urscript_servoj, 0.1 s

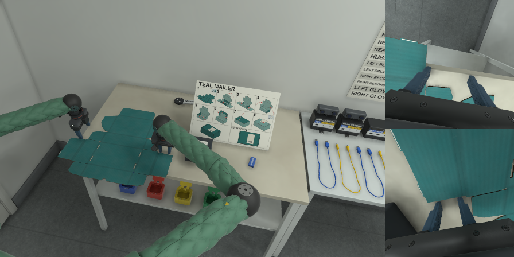R joints 87 44 -91 97 80 -82 54, 852 -217 814, 15 0 -99, 0 100 0, 34. L joints 80 42 -79 92 76 -88 -41, 885 232 819, 14 0 -99, 99 1 14, 79. Torso joints 527. Base. Camera -78 -495 1891, 72 11 -69, 20 -98 5
servoj([1.5225, 0.7728, -1.5949, 1.6986, 1.4031, -1.4232, 0.9351]) # right
rq_move(177) # right
servoj([1.3886, 0.7413, -1.3866, 1.6070, 1.3205, -1.5350, -0.7144]) # left
rq_move(71) # left
set_torso([0.527])
set_base([0.000, 0.000, 0.0000])

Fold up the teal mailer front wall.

servoj([1.5321, 0.7970, -1.5822, 1.7700, 1.3985, -1.4408, 0.9891]) # right
servoj([1.3895, 0.7521, -1.3686, 1.6441, 1.3491, -1.5494, -0.6990]) # left
rq_move(70) # left
set_base([0.000, 0.000, 0.0001])
